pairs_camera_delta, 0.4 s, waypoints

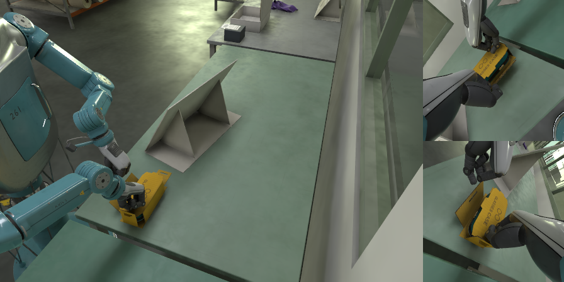R -226 216 884, 5 90 44, 55 -39 73, 0, tips 34 65 102, 21 42 64, 5 41 64. L -310 115 997, -18 64 75, -88 -45 17, 0, tips 35 -65 103, 21 -42 64, 5 -40 64. Base. Camera 799, 1 -75 -66

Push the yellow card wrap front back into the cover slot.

R: position x=-2 y=+7 z=+7 rotation rx=-0.1 ry=-0.3 rz=+0.1 thumb thumb_x=+0 thumb_y=+0 thumb_z=+0 index index_x=+0 index_y=+0 index_z=+0 middle middle_x=+0 middle_y=+0 middle_z=+0 | L: position x=+10 y=+16 z=+10 rotation rx=+0.1 ry=-0.3 rz=+0.1 thumb thumb_x=+0 thumb_y=-1 thumb_z=-1 index index_x=+0 index_y=+0 index_z=+0 middle middle_x=+0 middle_y=+0 middle_z=+0 | base forward=+0 left=+0 turn_left=+0.0
